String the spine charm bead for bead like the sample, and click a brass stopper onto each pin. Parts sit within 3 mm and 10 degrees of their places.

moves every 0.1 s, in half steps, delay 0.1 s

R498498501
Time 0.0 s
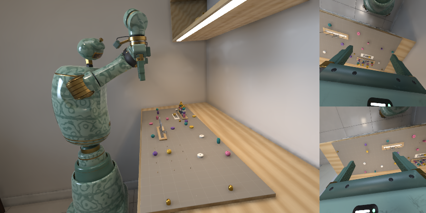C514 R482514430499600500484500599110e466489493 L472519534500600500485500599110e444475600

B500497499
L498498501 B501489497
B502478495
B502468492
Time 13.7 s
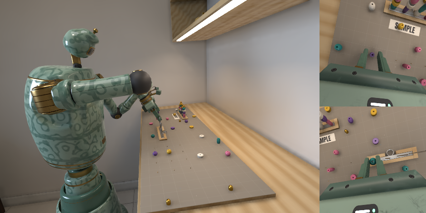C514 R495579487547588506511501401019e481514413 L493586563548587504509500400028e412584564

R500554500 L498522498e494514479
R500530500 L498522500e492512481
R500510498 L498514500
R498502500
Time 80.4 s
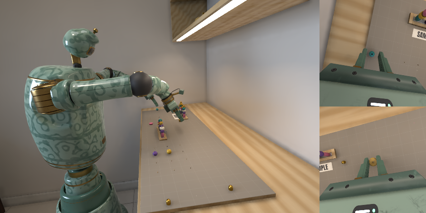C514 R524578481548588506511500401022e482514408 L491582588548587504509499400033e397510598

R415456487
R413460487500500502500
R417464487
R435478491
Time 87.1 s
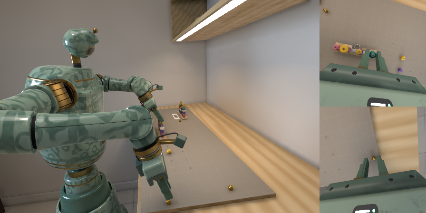C514 R500585351528596503511500401025e418520323 L499568454548588504508500400019e476534523

R500516500 L498522500
R500518500 L498522500
R500520500 L498522502
R500522500 L500516502
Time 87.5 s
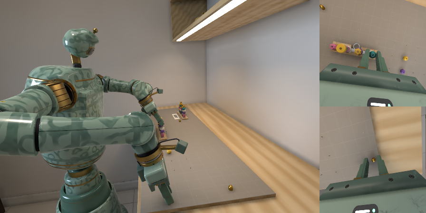C514 R501589351528596503511500401025e419520323 L499573454548588504508500400019e475538523

R500514500 L500510500
hold
hold
R498498500500500500475 L498498500502500500510
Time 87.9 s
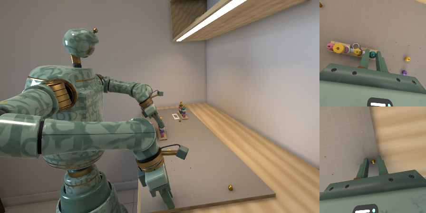C514 R501592351528596503511500401025e420521323 L499576454548588504509500400019e474540524

L498498500502500500508
hold
hold
R500496502 L498496502
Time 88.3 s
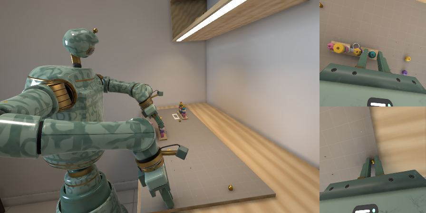C514 R501592351528596503511500401012e420521323 L499575454548588505509501400027e474540523

R500486502 L490478503e504486502
R500472504 L479456508e509462507
R498464518 L475434525498498500500e512436523
R498462536 L479424548500496500500e507422543
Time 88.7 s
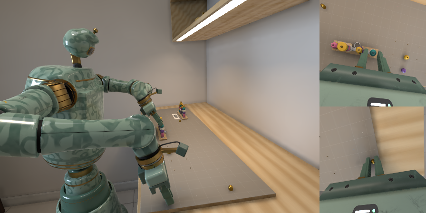C514 R501589351528596503511500401012e419521323 L497571455548588504508500400027e475536524

R498466554 L490430571500496500500
R499470568 L505446587500496500500
R498476574e537482508 L518466598500496500500
R498476576 L525478603500496500500
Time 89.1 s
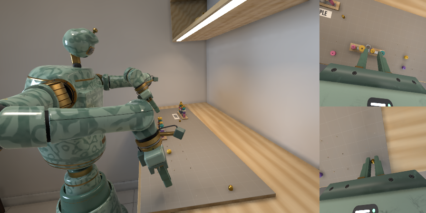C514 R501582361528596503511500401012e423519324 L495557468548587505511500401027e475523536

R498478576 L529486604502496500500e468520589
R498482576 L532492600502496500497e463530581
R498482576 L536500598502494500500e460536572
R498482578 L537502601
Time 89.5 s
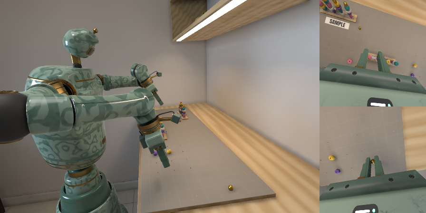C514 R500578377528596503510500401012e432515327 L501554489548587506513500401027e469527555

R498484578 L537506601500496498500
R498484578 L540508599500496498500
R498484578e556474538 L540512597500496500500
R498486576 L542514597500496500500
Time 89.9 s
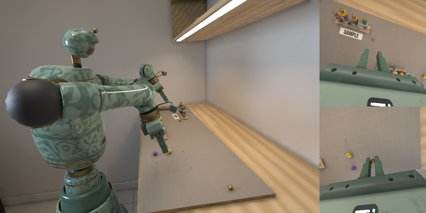C514 R500574394528596503511500401012e443511333 L510555510548587508516500401024e459535569

R498486576 L542516597500494498500e460536532
R498488576 L542518595e465534526
R498488578 L542520595502496498500e468526521
R498486578 L542518595502496498500e470518517
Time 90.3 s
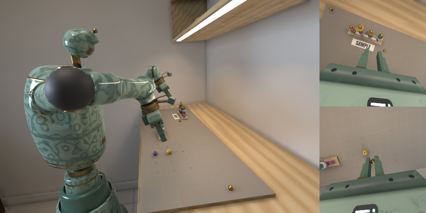C514 R499572410528596503511500401012e455507342 L519559530548587509519499402024e450542576

R496488578 L540522593500496498500e477516512
R498490578 L544522593500496498500e483514508
R498490578 L545524591500496498500
R498492578 L545526589500496500500
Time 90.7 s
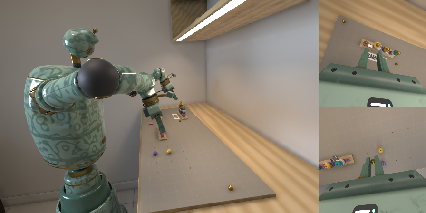C514 R499570427528596503511500401012e466504355 L528563550548587511522500402024e445545579

R498492576 L543528589500496498500
R498492576 L543530587500496498500
R498494578 L545532587500496498500
R498498574e524494575 L545534585500496498500
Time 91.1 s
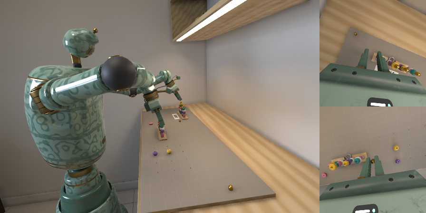C514 R499568443528596503511500401012e474503370 L538569570548587512525499403024e445546578

R498502554 L543538583502496498500
R496504534 L542540577502496498500
R499504514 L530536554
L517528528500498498500
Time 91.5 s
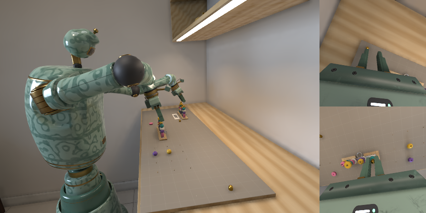C514 R498569455528596503511500401012e478502382 L547578588548587513527500404024e450546574

L509514511
hold
hold
hold
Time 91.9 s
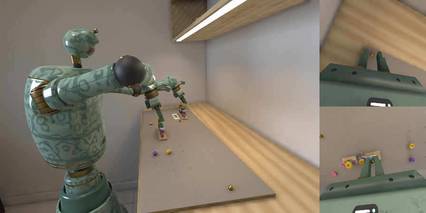C514 R498569456528596504511501401012e478502382 L549582592548587513528499404024e452545572

hold
hold
L498498498
L498498496
hold
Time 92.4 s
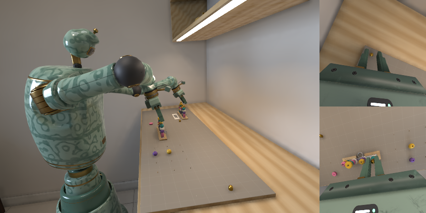C514 R498569456528596504511501401012e478502382 L549582592548587514528499404024e452545572

hold
L500498500
hold
R498502500
R498506500
R498512500
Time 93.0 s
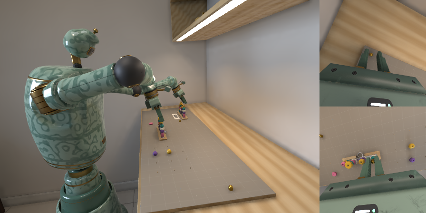C514 R498569456528596504511501401012e478503382 L549582592548587514528499404024e452545572

R498516500498500498500
R500518500
R500518500500500500500
R498520500
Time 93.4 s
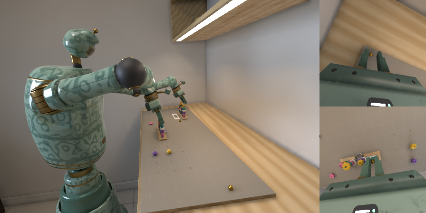C514 R498572456529596503511500401012e479504383 L549582592548587514528499404024e452545572

R498522500
R500522500
R500520500
R498514500
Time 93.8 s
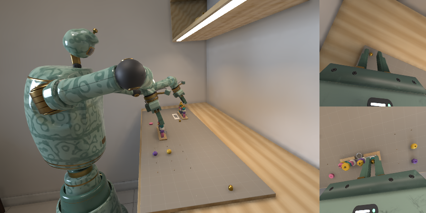C514 R498573456529596503511500401012e479505383 L549582592548587514528499404024e452545572

R498502500
R498496500
R500490500
R498488500
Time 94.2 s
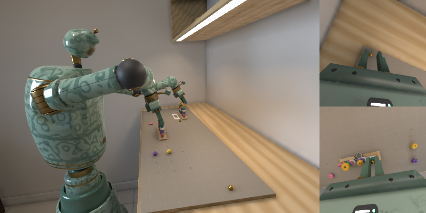C514 R498573456528596503511500401012e479505383 L550582592548587514528499404024e452545572

hold
hold
hold
R500500500 L500524500
R500502500 L500546500
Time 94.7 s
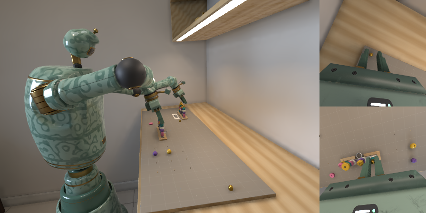C514 R498572456528596503511500401012e479504383 L550582592548587514528499404024e452545572

R500504500 L500546500
R498504500 L498530500
L498514500
R498500500
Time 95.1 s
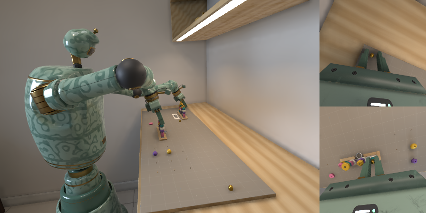C514 R498573456528596503511500401012e479505383 L550590592548587514528499404024e452548571

hold
R500498500500500500510 L498498500502500498476
R498498500
L498498500500500500500
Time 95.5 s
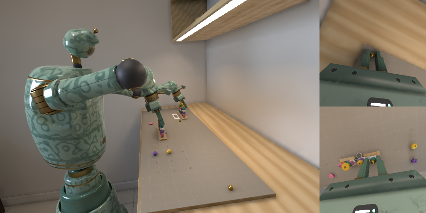C514 R498573456528596503511500401022e479505383 L550591592549586514528500404012e452548571

hold
R500496500 L500496498
R504482502 L500486500
R510466501 L500470498
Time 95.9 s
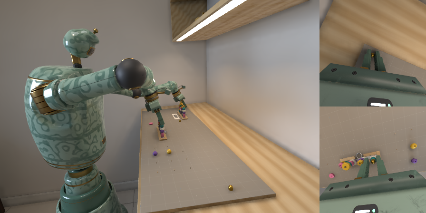C514 R498572456528596503511500401022e479504383 L550590592548586514528500404011e452548571

R521466476 L495448493
R532474447 L490432485500502500500
R536486427 L482426464
R536496423 L474428445500504502500
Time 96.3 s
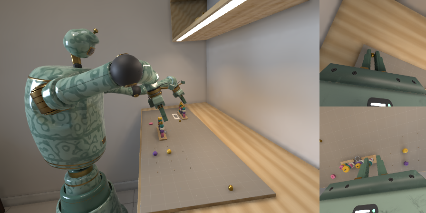C514 R504566449528596503511500401022e477501378 L548579590549586514528500404011e451546573

R536504423 L465440428500506502500
R534506425500500500503 L460454419
R534508425 L457468413498504500500
R534508423 L455474411498506502500
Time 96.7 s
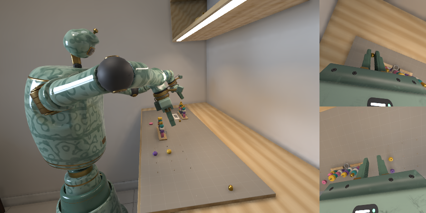C514 R511567433528596503511500401025e472503365 L541567574549586513525500403011e447546577

R534510423 L453484409500506502500
R536510423 L453488409500504502500
R534510425 L454494407498504502500
R534512425 L454496407498506502500
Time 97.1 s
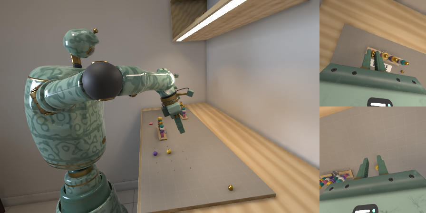C514 R519569417528596503511500401025e466506355 L531564556550586511522500402011e445546579

R534512425e477508469 L454500407
R536512425e480506476 L456502405500506502500
R536512425 L456504405
R534514425 L454506407500504500500
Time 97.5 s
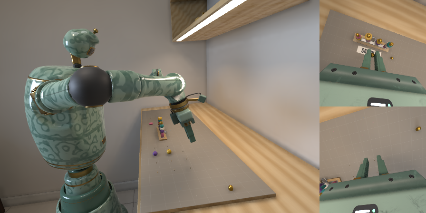C514 R527572401528596503511500401025e462508349 L522564536550586509518500402011e447547577

R534514423 L454510407498506500500
R534514425 L454510407498506502500
R534514425 L454512407500506502500
R534514425 L454514407e537502458
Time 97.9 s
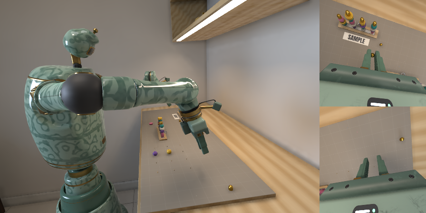C514 R535576386528596503511500401025e459511345 L512566517550586507514500401011e451546572

R534516425 L455516409498504500500e537504452
R536516425 L455518409498506500500e538502450
R534518427 L455522411e538498444
R534520431 L457524415500504502500e536500442
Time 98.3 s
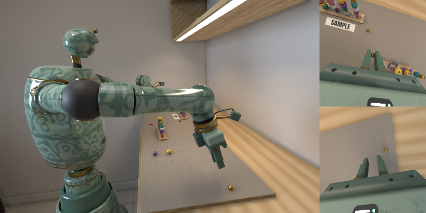C514 R542579370528596503511500401025e459514344 L503570498550586505511500401011e459547563

R524518448 L467520436500504502500
R513514469 L480518462
R505506488 L490510483498502500500
hold
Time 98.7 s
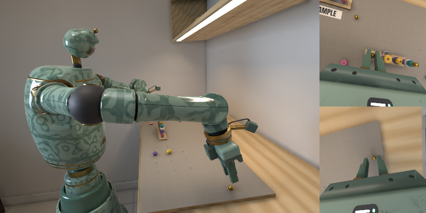C514 R547583360528596503511500401025e461517346 L497574486550587505509500400011e465547553

R500498500
hold
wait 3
L500500502
hold
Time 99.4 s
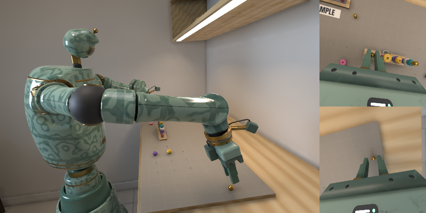C514 R547583360528596503511500401025e461517346 L497574486550587504509499400011e465548553

hold
L498498500
hold
L498502500
L498506500
L498510500502500500500
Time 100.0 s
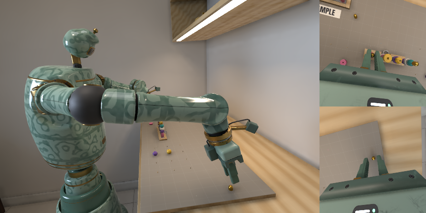C514 R547583360528596503511500401025e461517346 L497574486550587504509499400011e465548553

L500514500
L500518500
L498520502
L498518502
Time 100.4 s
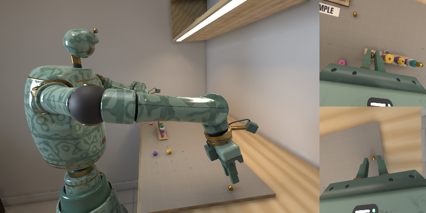C514 R547583360528596503511500401025e461517346 L497577486550587505509500400011e464550553

L498522502
hold
L498520500
L498514500
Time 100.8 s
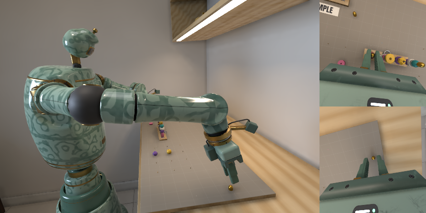C514 R547583360528596503511500401025e461517346 L497578486551586504509500400012e463551553

L498504502
L500498502
L500492500
L498490500
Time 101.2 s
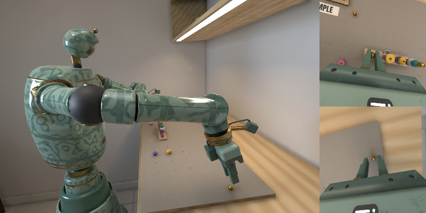C514 R547583360528596503511500401025e461517346 L497578486550587504509500400012e464551553

L498492500
hold
hold
hold
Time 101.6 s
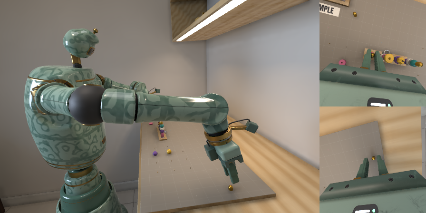C514 R547583360528596503511500401025e461517346 L497577486550587504509500400012e464549553

L500486500
L500474500498500500500e504486500
hold
hold
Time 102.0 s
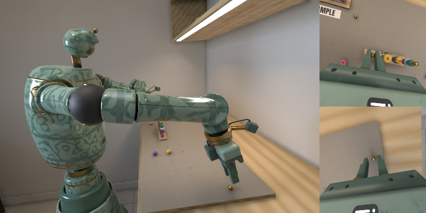C514 R547583360528596503511500401025e461517346 L497574486550587504509499400012e465547553

L498508502
L498514502
L498518500
L500516500500500500510
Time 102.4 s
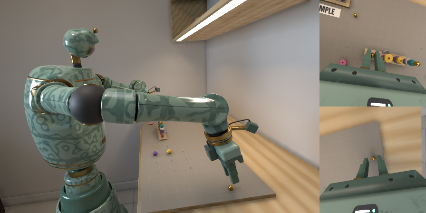C514 R547583360528596503511500401025e461517346 L497576486550587504509499400012e464549553

hold
hold
hold
hold
L498498500499500514500
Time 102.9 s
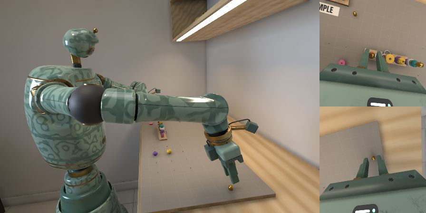C514 R547583360528596503511500401025e461517346 L497577486550587504509499400022e463551553

L496496500497500528500
L496492500496500534500
L496492500496500536500
L496490500496500536500
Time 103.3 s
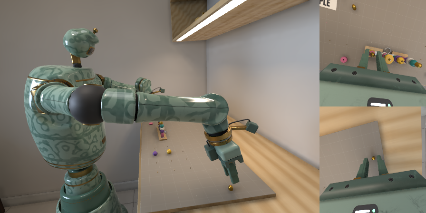C514 R547583360528596503511500401025e461517346 L496576486532595502509499400022e465547553

L494490499496500536500
L494490499496500536500e511480491
L494490499497500532500e511484489
L496494500498500520500
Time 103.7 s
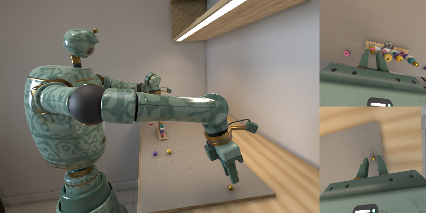C514 R547583360528596503511500401025e461517346 L495575486506600500509499400022e468541551

hold
hold
L498498502500500500478
hold
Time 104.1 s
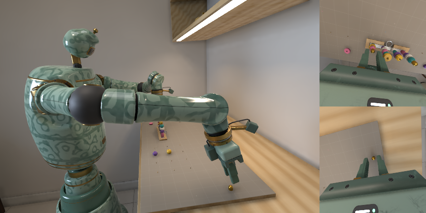C514 R547583360528596503511500401025e461517346 L495574486501600499509499400022e469540550

hold
L500500500
hold
L500508500
L498514500
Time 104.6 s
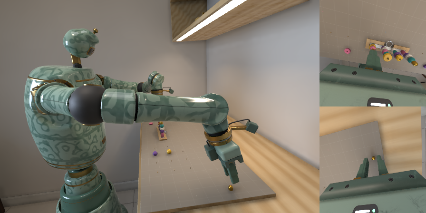C514 R547583360528596503511500401025e461517346 L495574486500600499509499400000e469540551

L498516500
L498518500
L500524500
L500528502
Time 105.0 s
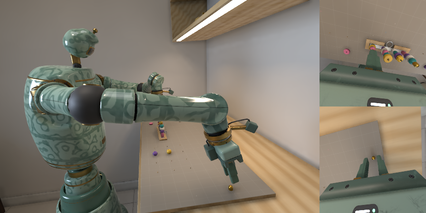C514 R547583360528596503511500401025e461517346 L495575486501600499509499400000e468541550

L498528502
L498526502
L500516502
L500506502
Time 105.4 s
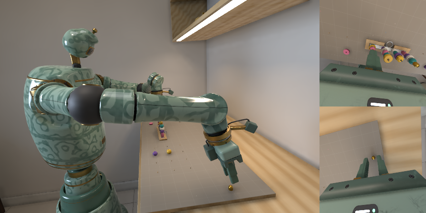C514 R547583360528596503511500401025e461517346 L495576486501600499509499400000e468542551

L498498500
L498492500502500500521
hold
hold
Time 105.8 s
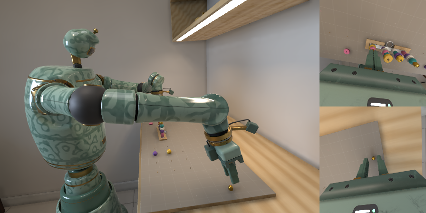C514 R547583360528596503511500401025e461517346 L495575486500600499509499400015e469540551

hold
hold
L502508500
L506518501
L506520501
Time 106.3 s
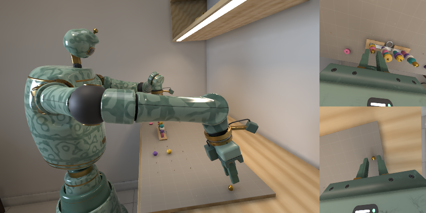C514 R547583360528596503511500401025e461517346 L495575486501600500509500400021e469540550

L502514500
L498506502
hold
L498500500
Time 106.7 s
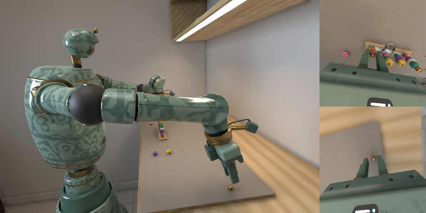C514 R547583360528596503511500401025e461517346 L496579486500600500509500400021e468543550

L500500500500500500479
hold
hold
hold
